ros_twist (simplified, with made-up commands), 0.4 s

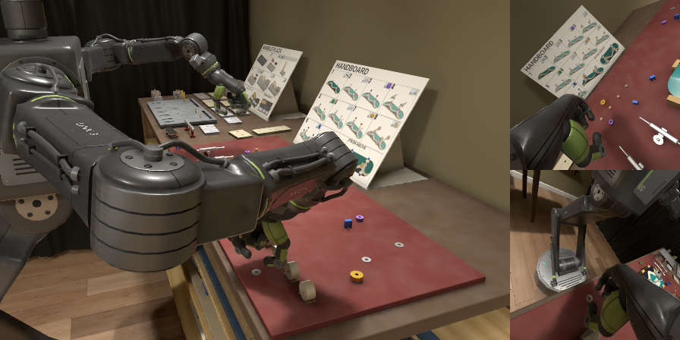R 337 -297 33, -1 0 -100, -59 81 0, 13, tips 17 27 107, 17 67 108, 6 44 74, -10 40 66, -21 39 59. L 475 305 129, -1 0 -100, -94 34 1, 12, tips 17 -28 106, 17 -67 107, 6 -43 75, -10 -40 66, -21 -39 60. Base. Camera 136 -851 425, 31 88 -36, 94 -34 -1

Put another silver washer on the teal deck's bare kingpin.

right_twist: {linear: {x: -0.004, y: 0.010, z: -0.043}, angular: {x: 0.00, y: 0.00, z: 0.00}}
right_gripper: {position: 0.013}
right_thumb: {thumb_x: 0.000, thumb_y: 0.000, thumb_z: 0.000}
right_index: {index_x: 0.000, index_y: 0.000, index_z: 0.000}
right_middle: {middle_x: 0.000, middle_y: 0.000, middle_z: 0.000}
right_ring: {ring_x: 0.000, ring_y: 0.000, ring_z: 0.000}
right_little: {little_x: 0.000, little_y: 0.000, little_z: 0.000}
left_twist: {linear: {x: 0.000, y: 0.000, z: 0.000}, angular: {x: 0.00, y: 0.00, z: 0.00}}
left_gripper: {position: 0.012}
left_thumb: {thumb_x: 0.000, thumb_y: 0.000, thumb_z: 0.000}
left_index: {index_x: 0.000, index_y: 0.000, index_z: 0.000}
left_middle: {middle_x: 0.000, middle_y: 0.000, middle_z: 0.000}
left_ring: {ring_x: 0.000, ring_y: 0.000, ring_z: 0.000}
left_little: {little_x: 0.000, little_y: 0.000, little_z: 0.000}
cmd_vel: {linear: {x: 0.000, y: 0.000}, angular: {z: 0.000}}
